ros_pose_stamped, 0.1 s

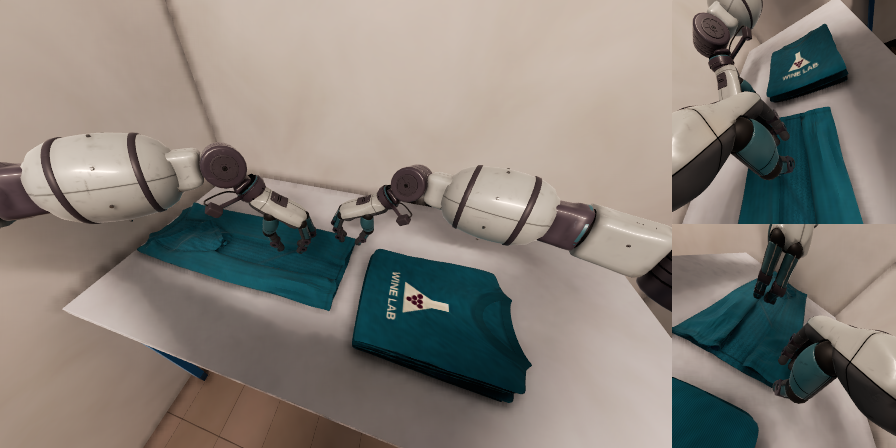R 705 39 61, 1 10 -100, 15 98 10, 30, tips 22 33 153, 30 83 154, 6 83 154. L 601 191 114, -1 6 -100, -22 97 6, 31, tips 21 -32 153, 30 -84 155, 6 -84 155. Base. Head 9 43. Camera 229 13 561, 72 11 -68, 15 -99 0
right_pose: {position: {x: 0.7045, y: 0.0390, z: 0.0605}, orientation: {x: -0.078, y: -0.996, z: -0.048, w: 0.000}}
right_gripper: {position: 0.0298}
right_thumb: {thumb_x: 0.0217, thumb_y: 0.0328, thumb_z: 0.1533}
right_index: {index_x: 0.0300, index_y: 0.0830, index_z: 0.1543}
right_middle: {middle_x: 0.0056, middle_y: 0.0831, middle_z: 0.1544}
left_pose: {position: {x: 0.6013, y: 0.1911, z: 0.1142}, orientation: {x: 0.109, y: -0.994, z: -0.028, w: 0.002}}
left_gripper: {position: 0.0313}
left_thumb: {thumb_x: 0.0209, thumb_y: -0.0323, thumb_z: 0.1532}
left_index: {index_x: 0.0298, index_y: -0.0842, index_z: 0.1546}
left_middle: {middle_x: 0.0059, middle_y: -0.0839, middle_z: 0.1546}
base: {forward: 0.0000, left: 0.0000, turn_left: 0.000}
head: {pan: 0.149, tilt: 0.750}

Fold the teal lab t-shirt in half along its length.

right_pose: {position: {x: 0.7046, y: 0.0390, z: 0.0535}, orientation: {x: -0.077, y: -0.996, z: -0.048, w: 0.000}}
right_gripper: {position: 0.0296}
right_thumb: {thumb_x: 0.0217, thumb_y: 0.0326, thumb_z: 0.1533}
right_middle: {middle_x: 0.0053, middle_y: 0.0825, middle_z: 0.1543}
left_pose: {position: {x: 0.5760, y: 0.1507, z: 0.1002}, orientation: {x: 0.043, y: -0.999, z: -0.024, w: 0.004}}
left_gripper: {position: 0.0317}
left_thumb: {thumb_x: 0.0210, thumb_y: -0.0320, thumb_z: 0.1532}
left_middle: {middle_x: 0.0059, middle_y: -0.0840, middle_z: 0.1545}
head: {pan: 0.148, tilt: 0.751}
